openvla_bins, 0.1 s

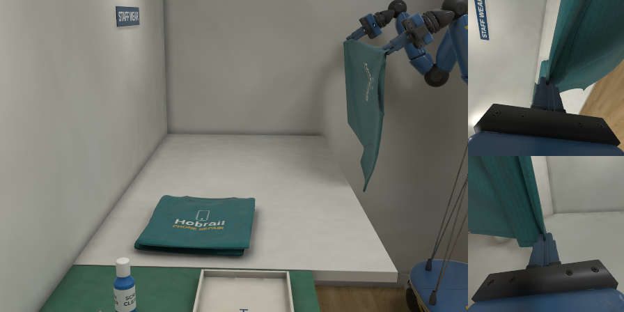R 491 -493 2123, -83 52 19, -55 -81 -21, 4. L 467 -323 1521, -83 52 18, 55 81 21, 4. Base. Camera 559, 0 -96 -27

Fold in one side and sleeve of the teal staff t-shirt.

128 128 128 128 128 128 15 128 128 128 128 128 128 0 128 128 128
